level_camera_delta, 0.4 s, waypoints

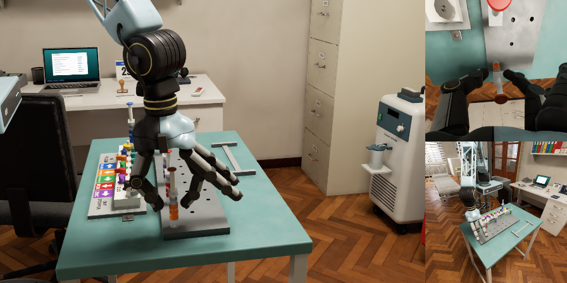R -84 387 749, 6 100 1, 100 -6 8, 31, tips 0 -28 176, 30 125 157, 0 26 178, -30 123 159. Camera 466, 0 34 94, 100 1 0

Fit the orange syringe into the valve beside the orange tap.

R502513502499499500501t500502500i500500500m500499500r500503498
